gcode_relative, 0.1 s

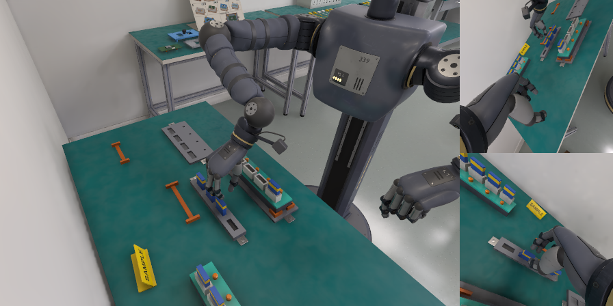R 592 -25 96, 0 0 -100, 99 -14 0, 19, tips 15 30 124, 23 63 126, 6 64 125, -10 41 65, -21 39 60. L 410 317 183, -1 1 -100, -74 67 2, 27, tips 15 -18 124, 15 -76 125, 7 -43 74, -10 -40 66, -21 -39 59. Base. Camera 919 356 646, -51 -57 -64, -75 66 1

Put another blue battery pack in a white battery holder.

T1 G91 G1 X2.4 Y-0.6 Z-11.0 A0.0 B0.3 C0.0 S18.8
T2 G91 G1 X0.0 Y0.0 Z0.0 A0.0 B0.0 C0.0 S27.1
